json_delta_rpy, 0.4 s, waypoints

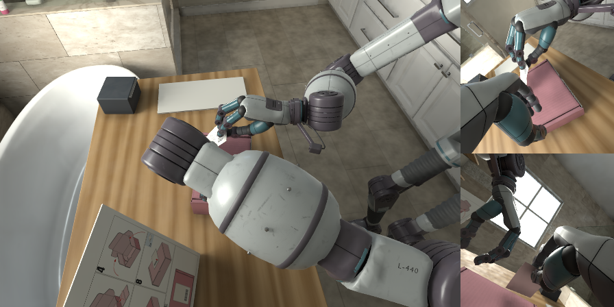R 756 -70 174, 73 -15 -67, 65 -14 74, 0, tips 22 50 151, 31 65 154, 6 67 154. L 817 67 139, 3 17 -98, 17 97 18, 30, tips 21 -32 154, 30 -83 154, 6 -84 154. Base. Camera 798 406 723, -7 -59 -81, -99 14 -2

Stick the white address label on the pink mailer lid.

{"right": {"position": {"x": 3.3, "y": 14.2, "z": -1.7}, "rotation": {"roll": -0.1, "pitch": 0.1, "yaw": -0.1}, "thumb": {"thumb_x": 1.5, "thumb_y": 11.4, "thumb_z": -3.9}, "index": {"index_x": -1.0, "index_y": -10.3, "index_z": -4.3}, "middle": {"middle_x": -0.2, "middle_y": -4.7, "middle_z": -2.1}}, "left": {"position": {"x": -0.5, "y": -0.1, "z": 0.0}, "rotation": {"roll": 0.0, "pitch": 0.0, "yaw": 0.1}, "grip": 0.25, "thumb": {"thumb_x": 0.3, "thumb_y": 0.0, "thumb_z": -0.5}, "index": {"index_x": -0.1, "index_y": 0.2, "index_z": 0.1}, "middle": {"middle_x": -0.5, "middle_y": 0.2, "middle_z": 0.1}}, "base": {"forward": -0.2, "left": 0.0, "turn_left": 0.0}}
